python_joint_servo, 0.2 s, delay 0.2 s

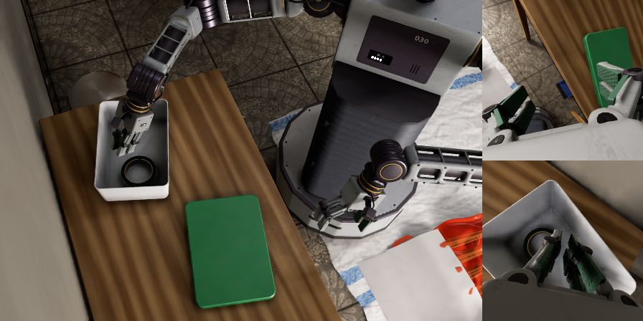R joints 35 69 -18 92 -123 87 34, 627 -617 123, 38 -20 -90, -47 -88 0, 15. L joints 96 32 -90 103 -104 74 -73, 622 -7 153, 40 -18 -90, 48 -80 37, 112. Torso joints 190. Camera 1203 -102 1362, -47 -14 -87, -38 92 5
right.servo_j([0.606, 1.211, -0.309, 1.602, -2.141, 1.512, 0.596])
right.gripper.move(0.015)
left.servo_j([1.671, 0.555, -1.568, 1.792, -1.822, 1.288, -1.266])
left.gripper.move(0.112)
torso.move(0.190)

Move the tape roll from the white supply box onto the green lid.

right.servo_j([0.588, 1.200, -0.328, 1.591, -2.129, 1.522, 0.596])
right.gripper.move(0.054)
left.servo_j([1.671, 0.555, -1.567, 1.793, -1.822, 1.289, -1.265])
